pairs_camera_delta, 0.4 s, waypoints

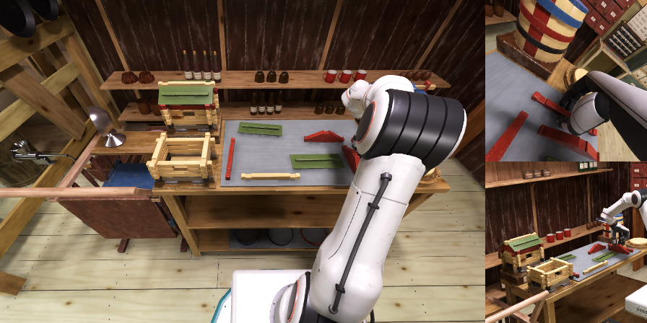R 503 -46 843, 0 67 74, 100 2 -1, 25, tips 21 43 177, 34 90 178, 9 89 178, -14 57 94, -30 55 85. Base. Camera 634, 0 -67 -74

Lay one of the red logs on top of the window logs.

position x=+0 y=+3 z=+3 rotation rx=+0.0 ry=-0.1 rz=+0.0 grip=-4 thumb thumb_x=+0 thumb_y=+3 thumb_z=+0 index index_x=+0 index_y=-3 index_z=+0 middle middle_x=+0 middle_y=-3 middle_z=+0 ring ring_x=+0 ring_y=+0 ring_z=+0 little little_x=+1 little_y=+0 little_z=+0 | base forward=+0 left=+0 turn_left=+0.0
